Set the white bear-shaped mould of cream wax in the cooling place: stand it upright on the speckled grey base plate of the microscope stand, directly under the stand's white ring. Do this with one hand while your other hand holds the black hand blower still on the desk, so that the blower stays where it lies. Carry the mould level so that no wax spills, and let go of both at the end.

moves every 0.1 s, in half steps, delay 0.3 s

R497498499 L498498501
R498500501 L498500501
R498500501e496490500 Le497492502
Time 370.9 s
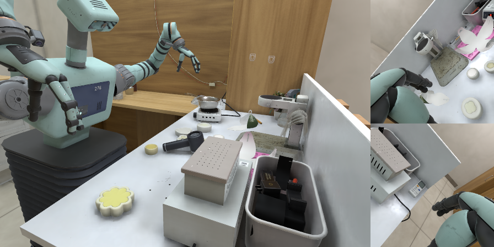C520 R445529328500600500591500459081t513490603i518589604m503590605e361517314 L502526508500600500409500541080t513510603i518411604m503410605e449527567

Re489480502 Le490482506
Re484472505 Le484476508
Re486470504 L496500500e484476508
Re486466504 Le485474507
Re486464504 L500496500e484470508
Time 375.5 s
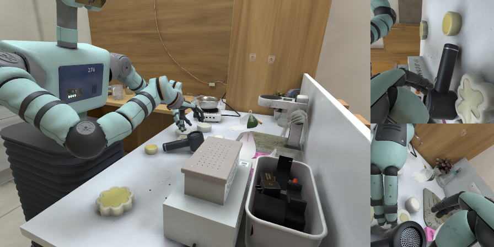C520 R506571440525597505577477559079t513494604i518585605m503585605e439553364 L501581460558577472536507593078t513506604i518415605m504415605e448566551

R497496499
R497494499 L497494499
R496492498
L497494499
hold
hold
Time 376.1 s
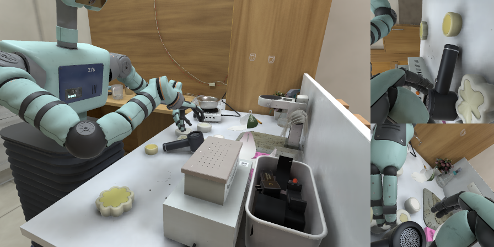C520 R506570440525597505577477559079t513494604i518585605m503585605e439553364 L501580460557577471536507593078t513506604i518415605m504415605e448566552

R500508500
R504520500 L497500499
R507530500 L499510498e492514491
R509536499502500499500t500504500i500497500m500497500 L501524497501500497500
R507532500t500506500i500494500m500495500 L501540497
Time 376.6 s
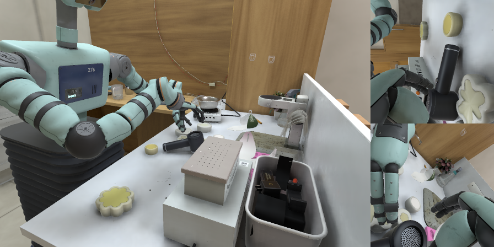C520 R506573440525597505577477559079t513494604i518585605m503585605e438554364 L501580460557577471536507593078t513506604i518415605m504415605e448566552

R504526500t500506500m500495500 L498550497t500496500i500503500m500503500
R504518500t500505500i500495500m500495500 L499544498t500494500i500506500m500505500
R503514501t500506500i500495500m500495500 L497534499t500494500m500505500
R500506500t500506500i500495500m500495500 L497524499t500495500i500505500m500505500
Rt500506500i500499500m500495500 L497518499t500494500i500505500m500505500
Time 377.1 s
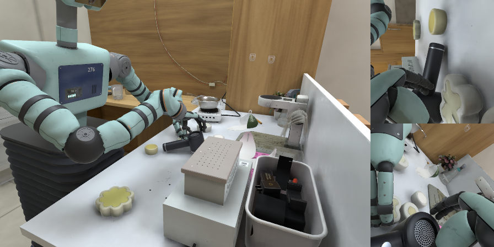C520 R509581440525597505577477559066t513500604i518578605m504579605e436557366 L501592459558576471536507593072t513503604i518419605m504418605e442572549

Rt500501500m500495500 L497508499t500494500i500505500m500505500
Rt500502500i500498500m500499500 Lt500499500i500501500m500505500
Rt500509501i500493501m500498500 Lm500505500
Rt500516500i500490501m500497500 Lt501495500i500503500m500501500
Rt501520499i500488500m500495499 Lt501487501i500508501m500502500
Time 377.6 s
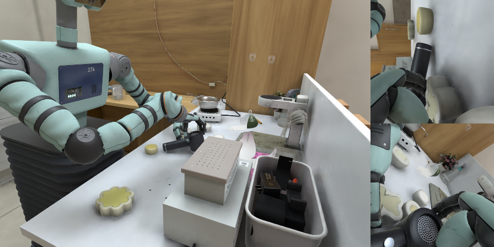C520 R509583440525597506577476559061t513502604i518577605m503575605e436558366 L501596459558576472536507593061t512498604i518424605m504424605e440574548

Rt501518499 Lt501481499i500512500m500504499
Lt501480499i500512500m500505499
Ri499488500m500495500
Lt501482499
Lm500505500
hold
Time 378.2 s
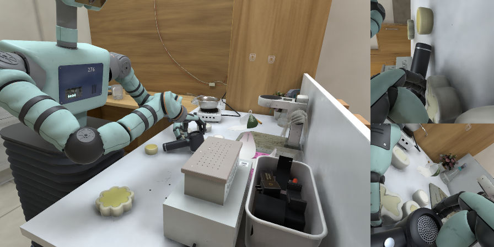C520 R509583440525597505577476559058t513504605i518575605m503575605e436558366 L501596459558576472536507593059t512496604i518425605m503425605e440574548

hold
L497488499e502504496
L497478499
L499466498
L499456498
L500454504
L505458508
